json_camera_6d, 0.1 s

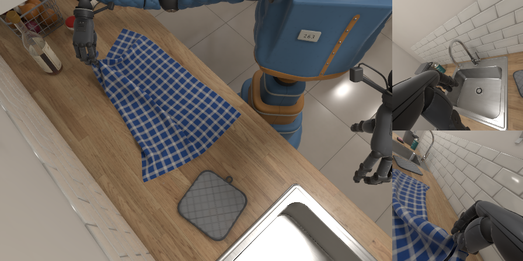R -373 -262 1035, -2 65 76, -6 76 -65, 0, tips 16 47 120, 24 57 125, 6 60 125, -13 53 121. L 364 49 633, 0 38 92, 6 -92 38, 96, tips 17 13 122, 29 -106 123, 6 -107 125, -18 -107 121. Camera 990, 0 -38 -92
{"right": {"position": [-0.373, -0.262, 1.035], "rotation": [0.998, 0.059, -0.025, -0.061, 0.759, -0.648], "gripper": 0.000, "thumb": [0.016, 0.047, 0.120], "index": [0.024, 0.057, 0.125], "middle": [0.006, 0.060, 0.125], "ring": [-0.013, 0.053, 0.121]}, "left": {"position": [0.364, 0.049, 0.633], "rotation": [-0.998, -0.055, 0.026, 0.061, -0.922, 0.382], "gripper": 0.096, "thumb": [0.017, 0.013, 0.122], "index": [0.029, -0.106, 0.123], "middle": [0.006, -0.107, 0.125], "ring": [-0.018, -0.107, 0.121]}}

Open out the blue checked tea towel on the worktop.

{"right": {"position": [-0.369, -0.251, 1.056], "rotation": [1.000, 0.014, -0.006, -0.015, 0.795, -0.607], "gripper": 0.000, "thumb": [0.022, 0.077, 0.102], "index": [0.023, 0.034, 0.113], "middle": [0.006, 0.048, 0.119], "ring": [-0.013, 0.052, 0.121]}, "left": {"position": [0.365, 0.049, 0.633], "rotation": [-0.998, -0.055, 0.026, 0.061, -0.922, 0.382], "gripper": 0.096, "thumb": [0.017, 0.013, 0.122], "index": [0.029, -0.106, 0.123], "middle": [0.006, -0.107, 0.125], "ring": [-0.018, -0.107, 0.121]}}
